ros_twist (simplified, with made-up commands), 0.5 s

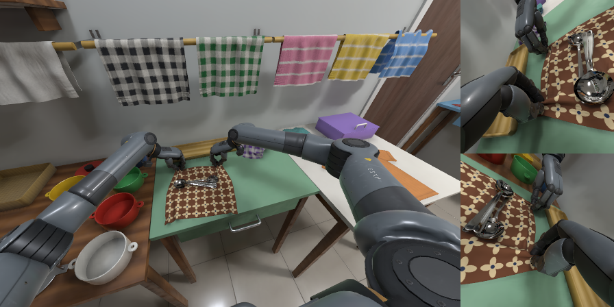R 669 -132 795, 3 8 -100, 49 87 8, 0, tips 18 44 121, 24 58 124, 6 54 123, -14 42 57. L 694 53 796, 3 -6 -100, -33 94 -7, 0, tips 17 -43 122, 24 -57 124, 6 -52 123, -14 -43 57. Base. Head -17 40. Camera 130 -25 1318, 73 -23 -64, -30 -95 0

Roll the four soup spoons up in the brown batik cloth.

right_twist: {linear: {x: 0.000, y: 0.000, z: 0.020}, angular: {x: 0.00, y: 0.00, z: 0.00}}
right_gripper: {position: 0.000}
right_thumb: {thumb_x: 0.000, thumb_y: 0.002, thumb_z: -0.001}
right_index: {index_x: 0.000, index_y: 0.000, index_z: 0.000}
right_middle: {middle_x: 0.000, middle_y: 0.000, middle_z: 0.000}
right_ring: {ring_x: 0.000, ring_y: 0.000, ring_z: 0.000}
left_twist: {linear: {x: 0.000, y: -0.002, z: 0.020}, angular: {x: 0.00, y: 0.00, z: 0.00}}
left_gripper: {position: 0.000}
left_thumb: {thumb_x: 0.000, thumb_y: 0.000, thumb_z: 0.000}
left_index: {index_x: 0.000, index_y: 0.000, index_z: 0.000}
left_middle: {middle_x: 0.000, middle_y: 0.000, middle_z: 0.000}
left_ring: {ring_x: 0.000, ring_y: 0.000, ring_z: 0.000}
cmd_vel: {linear: {x: 0.000, y: 0.000}, angular: {z: 0.000}}
head: {pan: 0.00, tilt: 0.00}
